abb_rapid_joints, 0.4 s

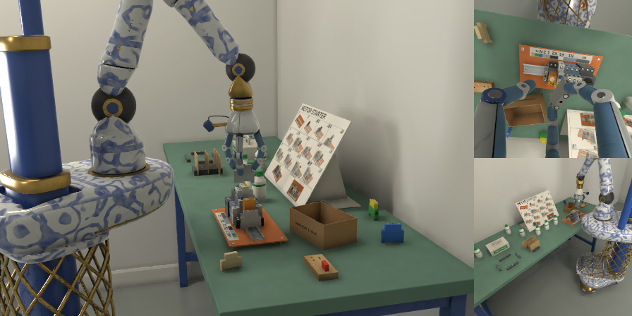R joints 37 12 -14 132 7 37 -89, 276 -246 183, 2 1 -100, 84 55 2, 49, tips 0 -40 147, 25 14 146, -26 14 146. Torso joints 548. Base. Camera -656 -1120 516, 70 67 -24, 69 -72 -2
MoveAbsJ [36.6,11.8,-14.0,131.5,6.5,37.1,-88.8], vmax, fine, tool0;
g_MoveTo 49.2;
Set_thumb [0.0,-39.8,146.7];
Set_index [25.4,13.8,145.8];
Set_middle [-25.8,13.6,146.3];
Set_torso [547.6];
Set_base [0.0,0.0,0.0];

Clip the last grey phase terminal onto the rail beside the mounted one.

MoveAbsJ [51.2,25.0,-9.6,126.9,10.2,28.4,-122.2], vmax, fine, tool0;
g_MoveTo 34.1;
Set_thumb [0.0,-39.6,146.7];
Set_index [15.5,12.2,142.7];
Set_middle [-15.5,12.2,143.5];
